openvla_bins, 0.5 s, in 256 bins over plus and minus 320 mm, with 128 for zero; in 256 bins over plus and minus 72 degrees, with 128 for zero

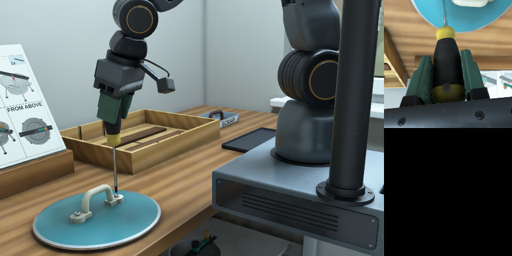R -153 -30 769, -28 90 33, -33 24 -91, 32. Base. Camera 368, -1 -97 -25

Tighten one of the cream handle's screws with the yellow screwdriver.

128 131 129 128 104 121 59 128 128 128
